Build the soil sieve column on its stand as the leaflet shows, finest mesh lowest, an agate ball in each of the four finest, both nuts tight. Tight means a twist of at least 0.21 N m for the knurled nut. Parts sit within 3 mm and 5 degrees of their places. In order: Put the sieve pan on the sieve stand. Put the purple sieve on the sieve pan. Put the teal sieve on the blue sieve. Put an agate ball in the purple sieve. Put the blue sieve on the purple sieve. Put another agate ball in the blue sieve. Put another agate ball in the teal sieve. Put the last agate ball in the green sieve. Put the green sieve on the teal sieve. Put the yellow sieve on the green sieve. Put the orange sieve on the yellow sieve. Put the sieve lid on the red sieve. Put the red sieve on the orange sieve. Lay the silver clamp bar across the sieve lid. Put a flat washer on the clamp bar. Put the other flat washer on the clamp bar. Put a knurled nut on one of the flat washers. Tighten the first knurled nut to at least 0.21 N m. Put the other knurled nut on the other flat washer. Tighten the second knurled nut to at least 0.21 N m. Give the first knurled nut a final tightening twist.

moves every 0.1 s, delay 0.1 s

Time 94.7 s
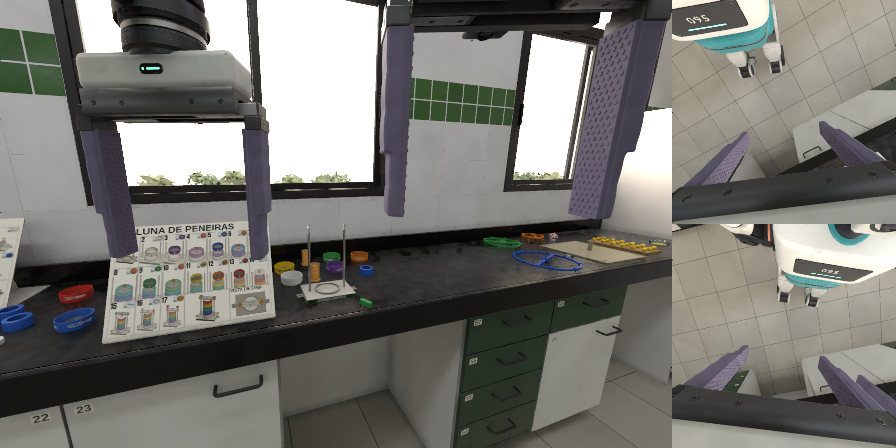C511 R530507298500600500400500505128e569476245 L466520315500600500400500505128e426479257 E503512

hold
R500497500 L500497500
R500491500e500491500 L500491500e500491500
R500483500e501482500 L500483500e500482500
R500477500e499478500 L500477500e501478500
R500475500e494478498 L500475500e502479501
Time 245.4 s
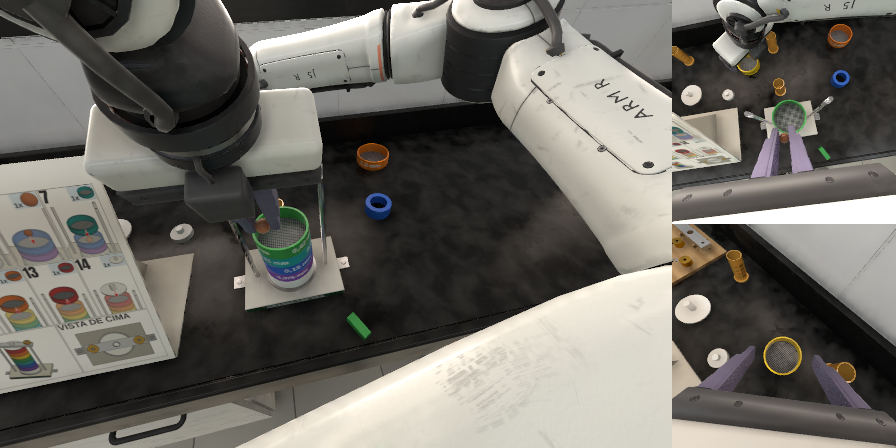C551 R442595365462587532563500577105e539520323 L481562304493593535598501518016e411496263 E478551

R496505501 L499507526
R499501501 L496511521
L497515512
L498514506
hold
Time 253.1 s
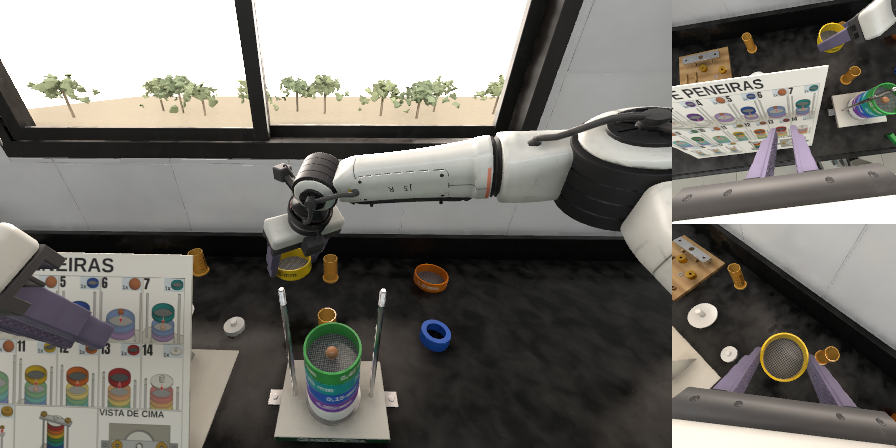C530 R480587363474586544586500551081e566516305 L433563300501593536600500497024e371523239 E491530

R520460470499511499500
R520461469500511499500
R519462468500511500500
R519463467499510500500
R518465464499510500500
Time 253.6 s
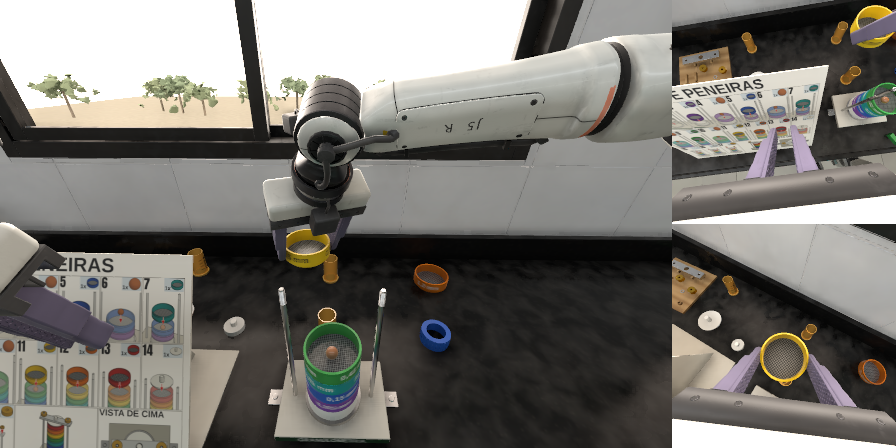C530 R491566347484586548595500532081e574500296 L433563300501593536600500497024e371523239 E491530

R516468460499510499500e506474478
R513472457499511499500e502474477
R510476454499511499500e499477477
R508482452499510500500e496479478
R505493453499510500500
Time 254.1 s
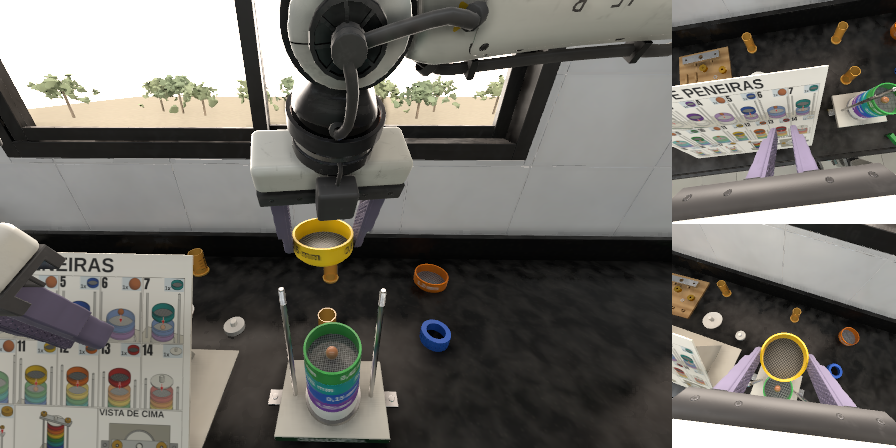C530 R498549325493586550599500513081e578487285 L433563300501593536600500497024e371523239 E491530

R504506457499509500500
R503524466499507499500
R502539475499505499500
R501547485499503500500
R501547492
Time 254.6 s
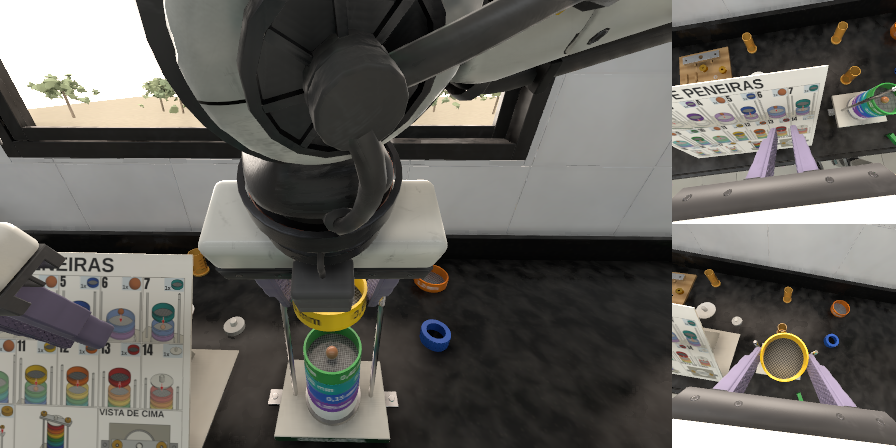C530 R501559304501586551600500498081e571481280 L433563300501593536600500497024e371523239 E491530

R500536496
R500523498
R500511499500501500500e495500500
Re497498498
R500499500500500500500
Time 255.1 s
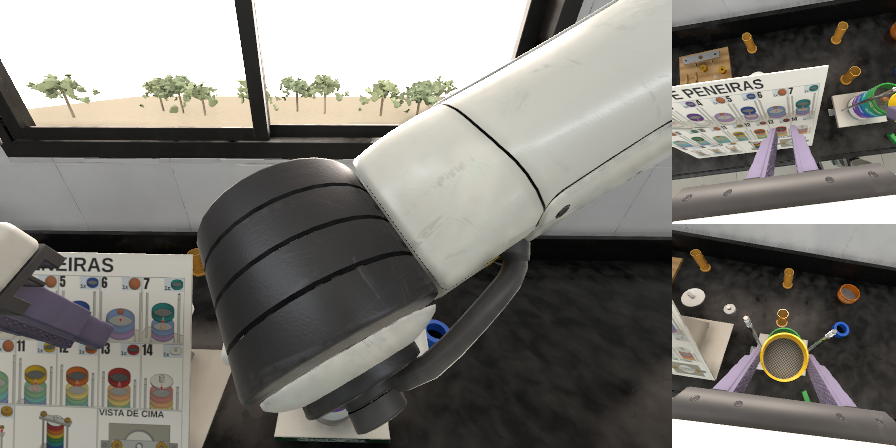C530 R501573302501587550600500497081e567483283 L433563300501593536600500497024e371523239 E491530

R500499500
R500501502
R500505514
R500509526
R500513522
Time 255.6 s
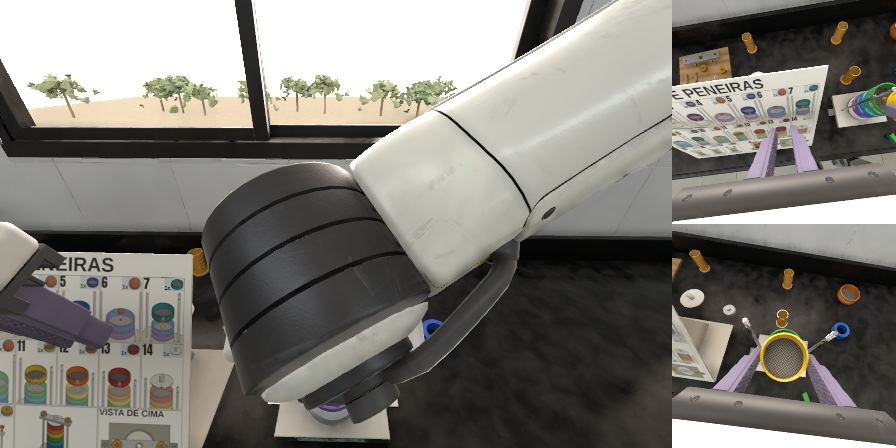C530 R501574306502587550600500497081e567485285 L433563300501593536600500497024e371523239 E491530

R500515512
R500514504
R500512500
R501507500
hold
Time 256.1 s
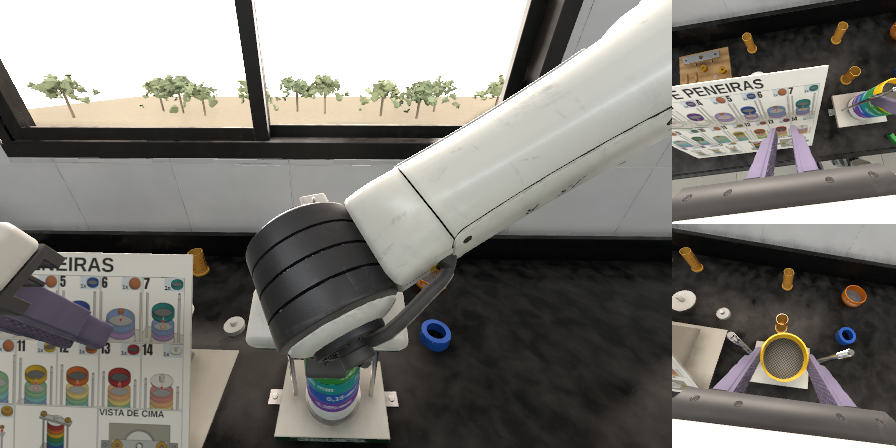C530 R501581311502586550600500497081e566488288 L433563300501593536600500497024e371523239 E491530

hold
hold
R501502499500500500510
R501502499500500500508
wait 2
R500498499
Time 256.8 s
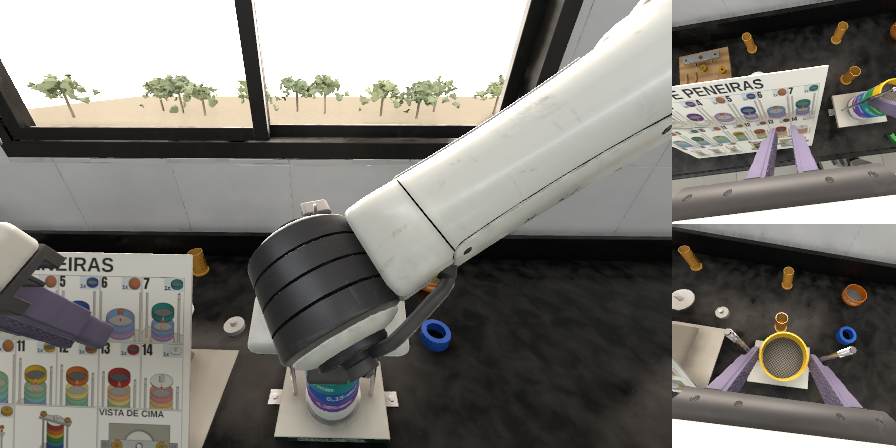C530 R501582311502586550600500497091e566488288 L433563300501593536600500497024e371523239 E491530

R500491491
R500483483
R502480479e503487486
R505481482499502500516e506488486
R515481494498504500500
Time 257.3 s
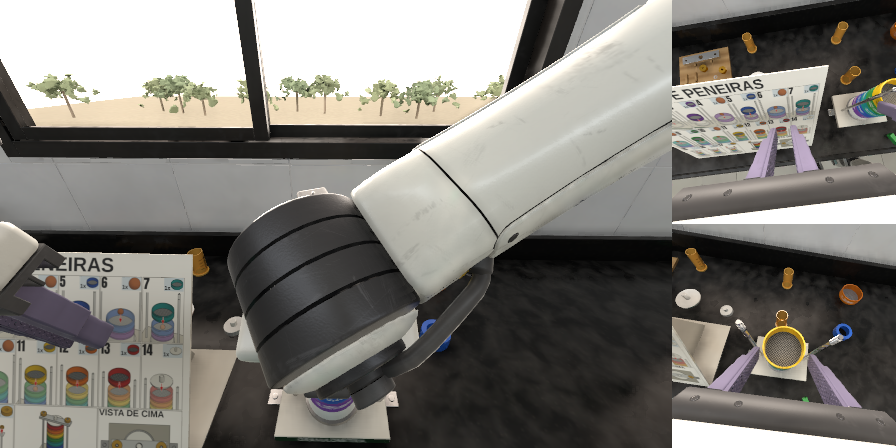C530 R502574304501586551600500497089e567483283 L433563300501593536600500497024e371523239 E491530

R525482507498506500500
R532487521498507500500
R534494531498508500500
R533501538499507499500
R531505542500505499500
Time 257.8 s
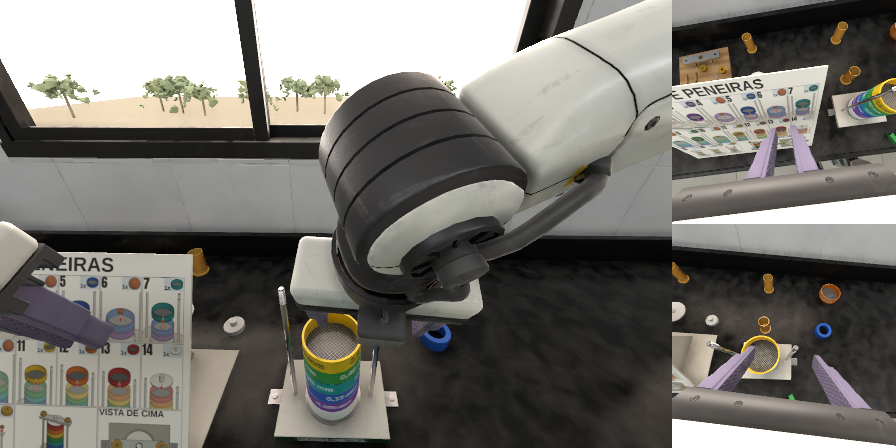C530 R515568310506588547599501486105e582486282 L433563300501593536600500497024e371523239 E491530

R529509543500504500500
R527512543501504500500e519516505
R526516543e515515505
R525518542501501500500
R526520541501501500500
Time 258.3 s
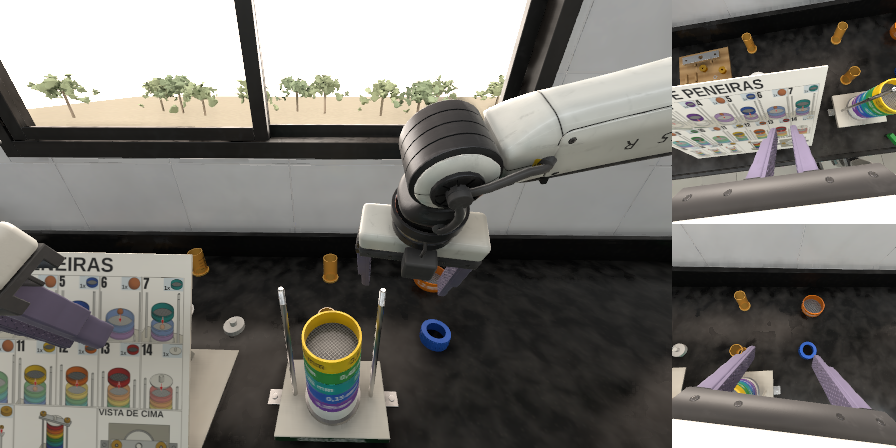C530 R531573333510588546598500479105e595495285 L433563300501593536600500497024e371523239 E491530

R526522540
R525523539
R525524539502500500500
R526524538e511526508
R526525538
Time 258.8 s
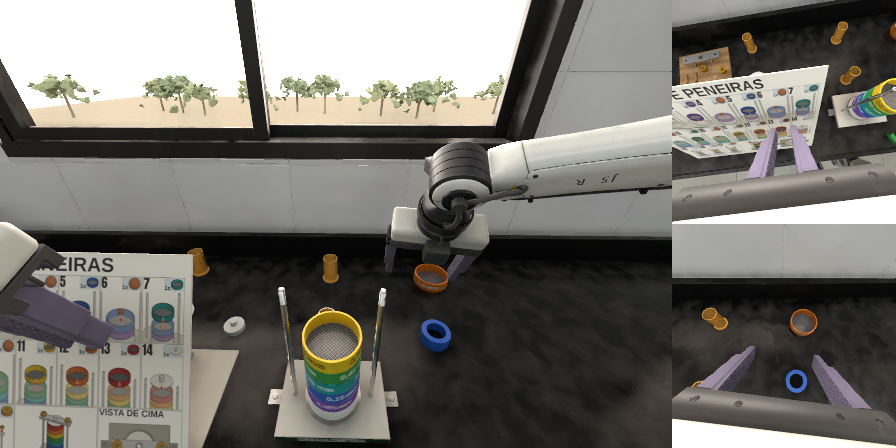C530 R545586355511588546597500478105e602507288 L433563300501593536600500497024e371523239 E491530

R525526538502499500500
R524525537e506527507
R523524535502499500500e504528508
R522523531e501519506
R514516523502499500500
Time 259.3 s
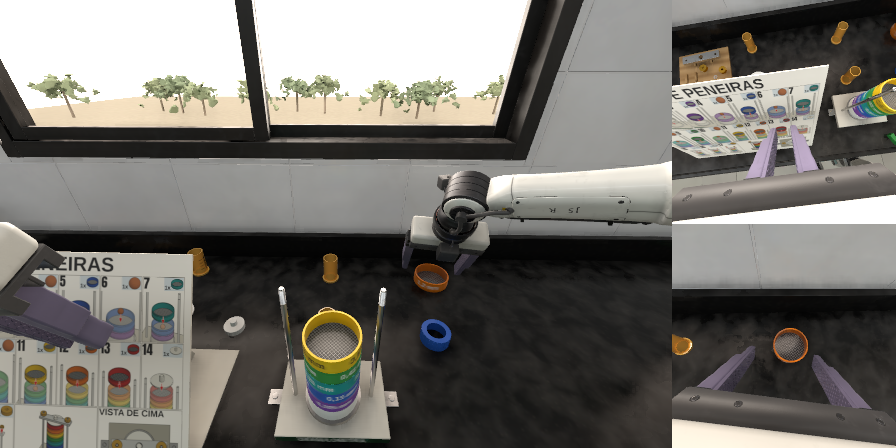C530 R560599374511587548598500478105e606521293 L433563300501593536600500497024e371523239 E491530

R507509514
R502503506501499500500
hold
hold
hold
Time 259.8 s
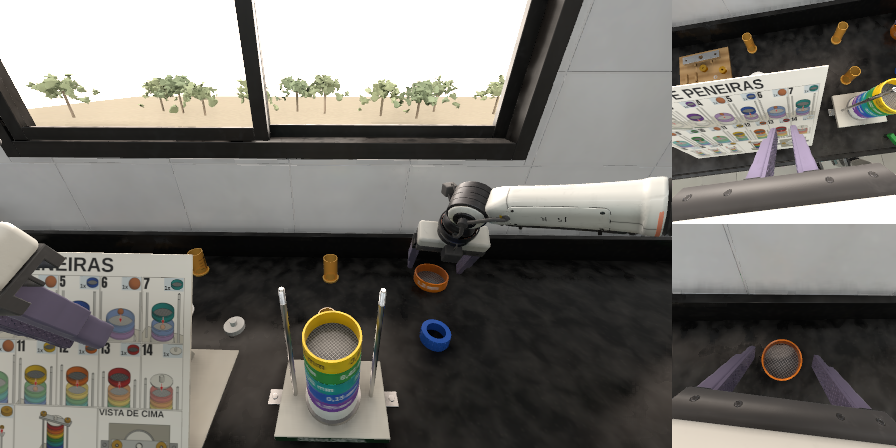C530 R564605381510587549598500480105e605524294 L433563300501593536600500497024e371523239 E491530

hold
R499512501500500500496
R499523500
R499525500500500500496
R499518500
R500510500500500500496
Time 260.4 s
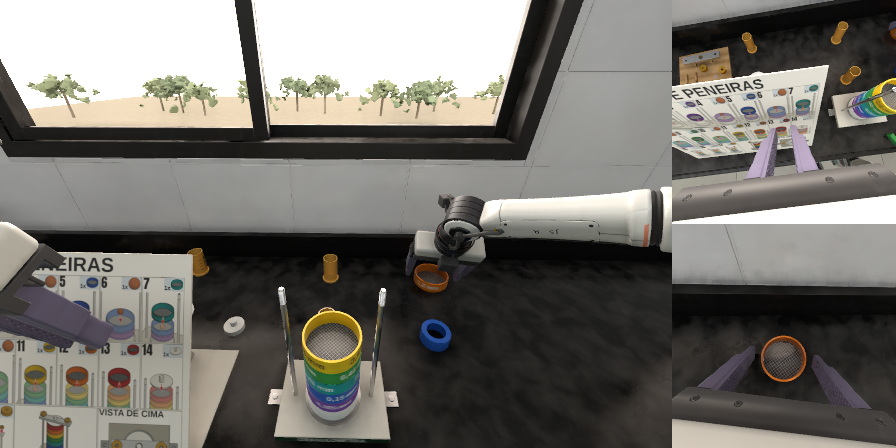C530 R564612381510587549598500480101e604527295 L433563300501593536600500497024e371523239 E491530

hold
hold
hold
R500500500500500500496
R500500500500500500496
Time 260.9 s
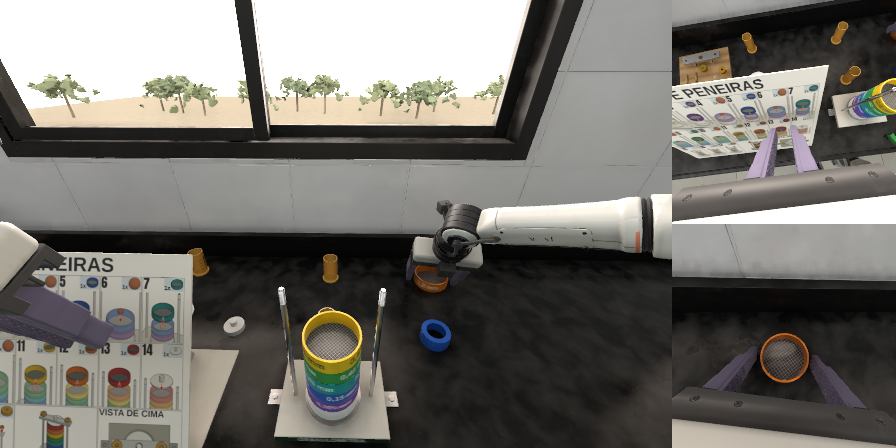C530 R564614381510587549598500480097e604528296 L433563300501593536600500497024e371523239 E491530

R500500500500500500496
R500500500500500500496
R500500500500500500496
R500500500500500500496
R500500500500500500496
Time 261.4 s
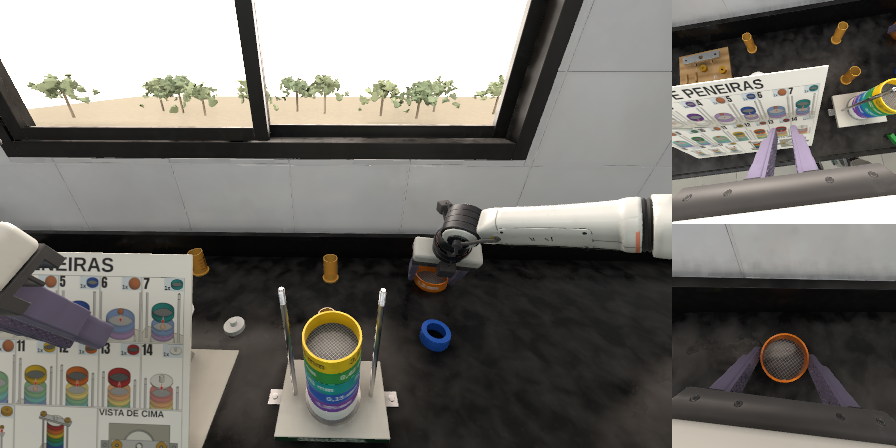C530 R564614381510587549598500480086e604529296 L433563300501593536600500497024e371523239 E491530

R500500500500500500496
R500500500500500500496
hold
R500500500500500500496
R500500500500500500505
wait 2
R500487500
R499474499
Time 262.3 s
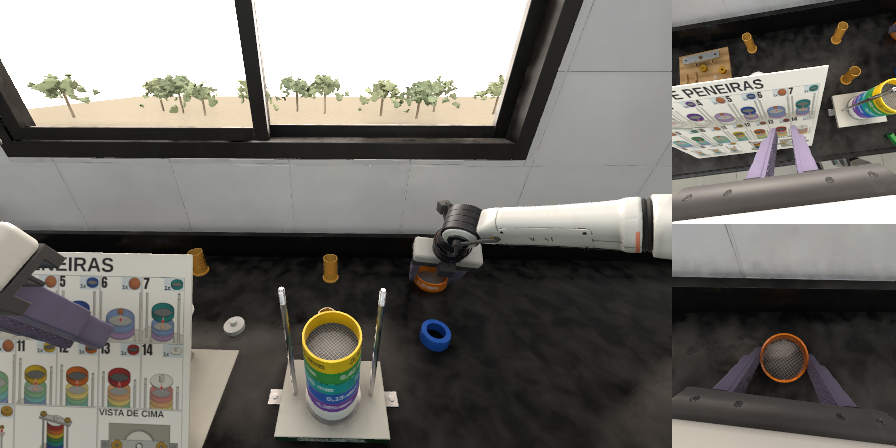C530 R564614381510587549598500480081e604529296 L433563300501593536600500497024e371523239 E491530

R495467495
R488466491500499500500e500482495
R480463486500498499500
R472462480500498500500
R469462477500498500500
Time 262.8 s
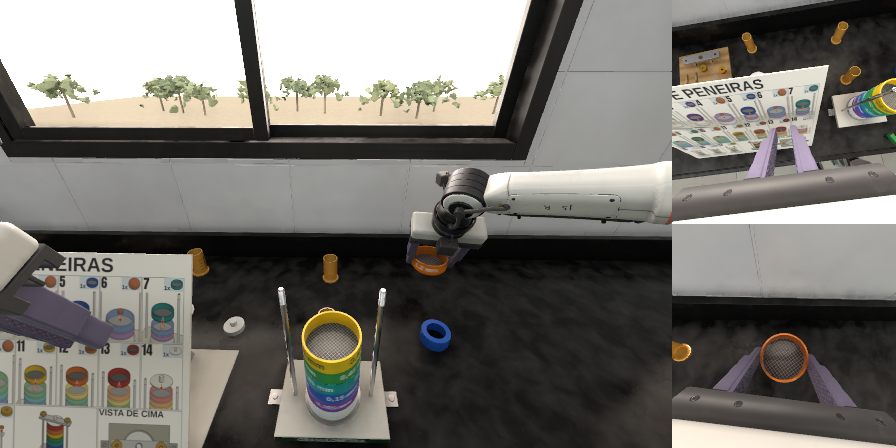C530 R555593375509586550598500482081e604518293 L433563300501593536600500497024e371523239 E491530

R468463476499497500500
R467465475499497500500
R466466474500497500500e486478498
R466466474500497500500e484477497
R466466473499497500500
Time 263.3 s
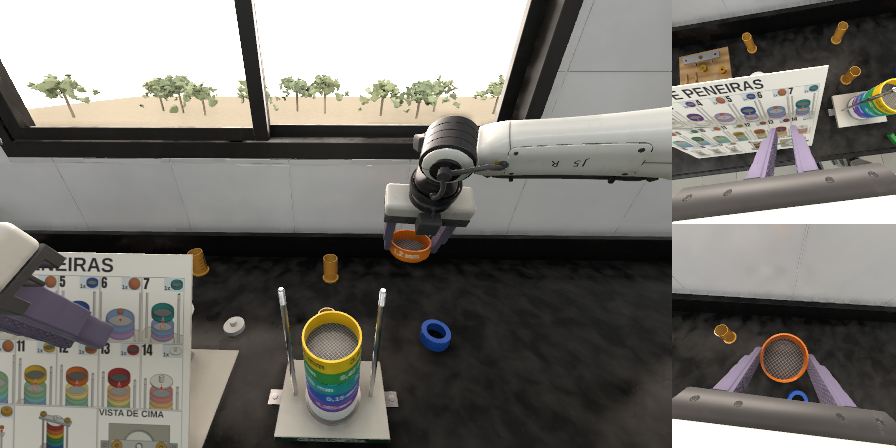C530 R539576363507586550599500487081e600510292 L433563300501593536600500497024e371523239 E491530

R466467472499497500500
R466468472500497500500
R467469470500497500500
R468470468500497500500
R470473465
